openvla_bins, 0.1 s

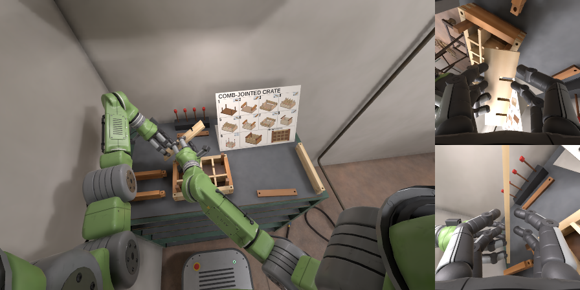R -139 -5 724, -31 -53 79, 57 56 61, 22, tips 19 -19 146, 18 19 146, -18 19 147, -18 -19 147. L -212 4 754, 56 58 59, -38 -45 80, 48, tips 18 22 144, 18 -42 149, -18 -45 148, -18 14 148. Base. Head -6 54. Camera 791, 0 -59 -81

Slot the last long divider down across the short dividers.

128 128 128 128 128 128 33 128 131 128 128 125 128 128 124 128 128 131 128 128 128 128 128 128 128 68 128 128 128 128 128 128 128 128 128 128 128 128 128 128 128 128 128
